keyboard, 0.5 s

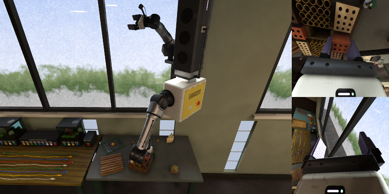R -101 -22 1198, -92 1 38, 30 -59 75, 94. L 6 1083 963, 0 100 0, 94 0 -35, 42. Base. Camera 1189, 0 44 90, 100 0 0

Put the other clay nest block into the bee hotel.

L> f27 z15
